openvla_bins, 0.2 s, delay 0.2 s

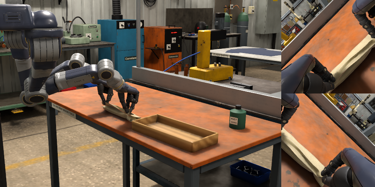R -54 69 1616, 9 95 29, 69 -27 67, 0, tips 13 37 125, 23 47 125, 6 50 126, -10 43 56, -22 42 51. L -162 37 1754, 9 96 28, -91 19 -37, 0, tips 14 -37 126, 24 -46 124, 5 -48 126, -10 -43 56, -22 -42 51. Base. Camera 499, 0 -97 -23

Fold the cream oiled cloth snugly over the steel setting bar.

124 139 127 130 127 126 0 128 128 128 128 128 128 128 128 128 128 128 128 128 128 128 125 139 127 129 126 126 0 128 128 128 128 128 128 128 128 128 128 128 128 128 128 128 128 128 128
